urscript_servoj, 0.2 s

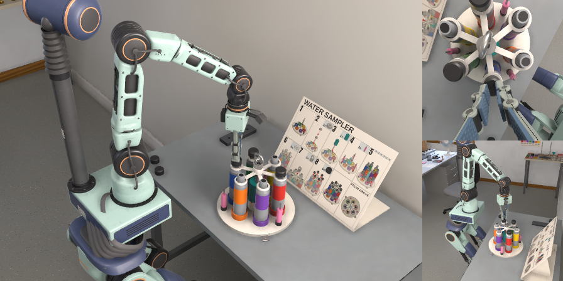R joints 23 1 3 124 0 55 34, 357 -114 218, 1 0 -100, -80 -59 -1, 14. Torso joints 294. Base. Camera -561 -1100 1264, 51 62 -59, 77 -64 0
servoj([0.3936, 0.0133, 0.0547, 2.1607, 0.0038, 0.9616, 0.5928])
rq_move(229)
set_torso([0.294])
set_base([0.000, 0.000, 0.0000])

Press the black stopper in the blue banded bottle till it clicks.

servoj([0.3944, 0.0420, 0.0533, 2.1760, 0.0060, 0.9251, 0.5889])
set_torso([0.292])
set_base([0.000, 0.000, 0.0002])
